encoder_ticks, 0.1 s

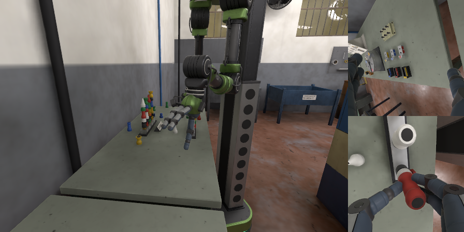R joints -70 -21 116 -30 -96 -96, 191 -10 138, -19 0 -98, -93 31 18, 12, tips 0 -12 143, 12 17 146, -12 18 146. L joints 43 -6 116 0 -105 0, 405 523 242, 52 49 -70, -51 -47 -72, 126, tips 0 75 145, 12 -74 147, -12 -74 147. Torso joints 800. Base. Camera 524 1011 462, -20 -93 -29, -98 21 0
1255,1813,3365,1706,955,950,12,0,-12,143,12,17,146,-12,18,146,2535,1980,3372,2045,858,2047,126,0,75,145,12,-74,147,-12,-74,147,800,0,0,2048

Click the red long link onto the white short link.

1249,1812,3368,1702,950,953,0,0,10,133,12,-4,138,-12,-4,138,2535,1980,3374,2045,855,2047,126,0,75,145,12,-74,147,-12,-74,147,799,0,0,2048
